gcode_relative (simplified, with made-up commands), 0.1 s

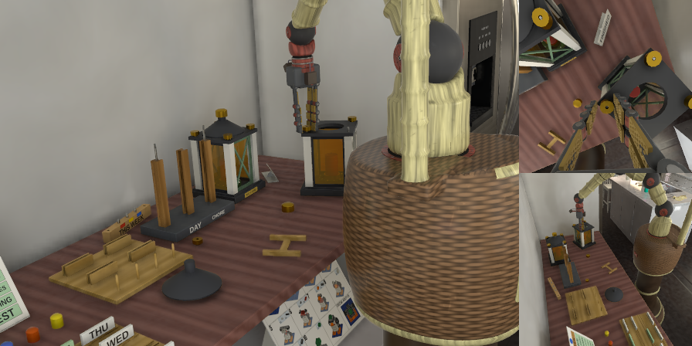R 590 -383 222, 0 0 -100, -35 -94 0, 34. Base. Camera -476 1175 697, 60 -74 -31, -79 -61 -7

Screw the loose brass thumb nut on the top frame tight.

G91 G1 X-0.4 Y-0.3 Z-0.3 A0.0 B0.1 C11.8 S34.0
